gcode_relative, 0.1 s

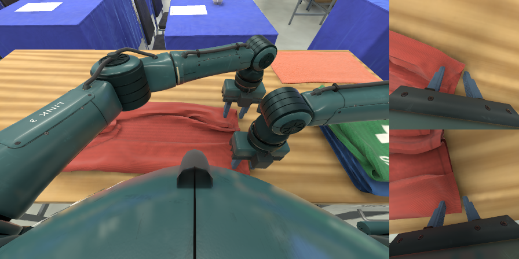R 275 -133 819, -1 6 -100, 1 -100 -6, 41. L 455 -131 820, -1 8 -100, -1 -100 -8, 44. Base. Head 0 54. Camera 102 0 1216, 59 0 -81, 0 -100 0

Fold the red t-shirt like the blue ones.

T1 G91 G1 X0.0 Y0.0 Z-1.2
